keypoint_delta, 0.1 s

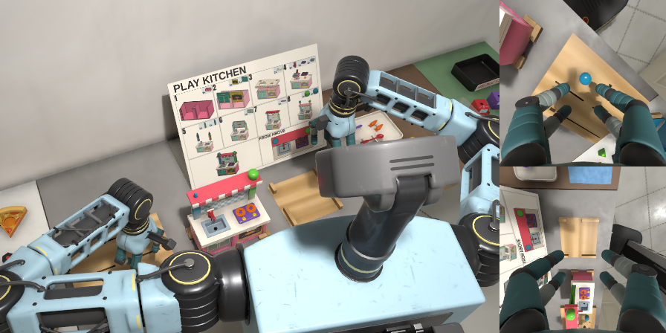R 251 889 731, 0 100 -1, 46 -1 -89, 51, tips 19 -34 130, 19 34 131, -19 34 131, -19 -34 131. L -168 1019 507, 0 100 0, -43 0 -90, 35, tips 18 26 131, 19 -26 131, -19 -25 131, -19 25 131. Base. Camera 1109, 6 80 60, 100 -7 0

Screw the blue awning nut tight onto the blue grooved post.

R500500500498500504502500496t500500500i500501500m500501500r500499500 L492520494506499492489499508i500500500m500500500r500500500 B500500500
